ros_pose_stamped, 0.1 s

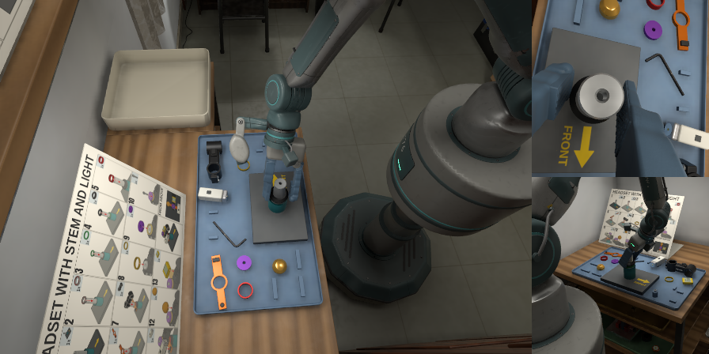R 505 234 99, 0 55 -83, 98 16 10, 47. Camera 464 571 801, 8 -48 -88, -98 -22 3
pose: {position: {x: 0.5051, y: 0.2343, z: 0.0987}, orientation: {x: -0.610, y: -0.738, z: -0.223, w: 0.184}}
gripper: {position: 0.0470}

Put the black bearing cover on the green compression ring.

pose: {position: {x: 0.5046, y: 0.2347, z: 0.0911}, orientation: {x: -0.610, y: -0.738, z: -0.223, w: 0.182}}
gripper: {position: 0.0348}
